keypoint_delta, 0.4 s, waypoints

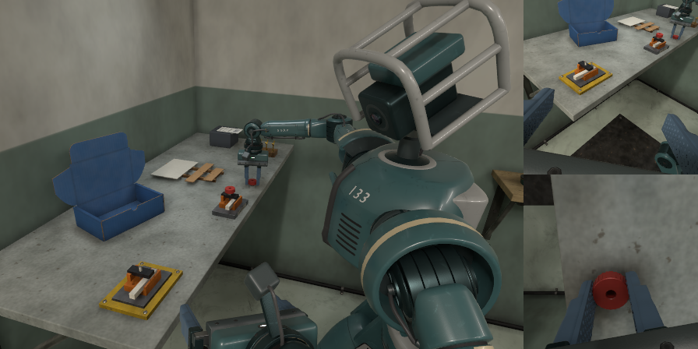R -14 568 1253, 0 100 1, -100 0 5, 31. L -26 348 363, -39 34 86, 92 14 36, 110. Base. Camera 585, 1 39 92, 100 -4 0

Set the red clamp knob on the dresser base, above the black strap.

R469443446488499507511499488 B500500500
